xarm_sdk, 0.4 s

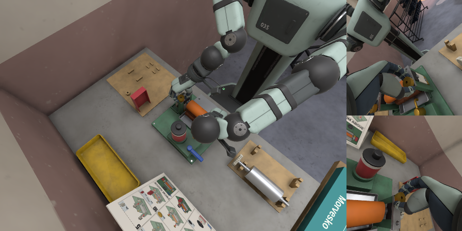R 542 -81 149, 1 0 -100, 82 -57 1, 20, tips 13 22 104, 20 54 105, 6 56 105, -8 34 53. L 539 89 147, 0 0 -100, 98 22 0, 21, tips 13 -20 105, 20 -54 105, 5 -54 105, -8 -34 53. Base. Camera 779 164 715, -26 -34 -90, -72 69 -5
right.set_servo_cartesian([541.9, -80.5, 149.3, 179.7, -0.3, 55.1])
right.set_gripper_position(216)
right.move_thumb(13.2, 21.9, 104.3)
right.move_index(20.2, 54.3, 105.3)
right.move_middle(5.5, 55.6, 105.2)
right.move_ring(-7.9, 33.6, 52.6)
left.set_servo_cartesian([538.5, 88.9, 147.5, 179.8, 0.3, 102.5])
left.set_gripper_position(221)
left.move_thumb(12.9, -20.3, 104.6)
left.move_index(19.8, -53.7, 105.4)
left.move_middle(5.3, -54.1, 105.4)
left.move_ring(-8.2, -34.3, 52.7)
base.move(0.0, 0.0, 0.0)

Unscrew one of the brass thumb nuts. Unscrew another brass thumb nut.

right.set_servo_cartesian([541.8, -81.2, 148.6, 179.6, 0.3, 74.9])
right.set_gripper_position(57)
right.move_thumb(14.0, 33.5, 101.5)
right.move_index(19.0, 47.7, 104.2)
right.move_middle(5.4, 48.8, 103.2)
right.move_ring(-7.9, 33.6, 49.4)
left.set_servo_cartesian([538.1, 89.4, 147.9, 180.0, 0.2, 122.3])
left.set_gripper_position(66)
left.move_thumb(13.9, -33.3, 101.6)
left.move_index(18.8, -46.9, 103.6)
left.move_middle(5.3, -46.1, 102.4)
left.move_ring(-8.2, -34.3, 50.7)
base.move(0.0, 0.1, 0.0)
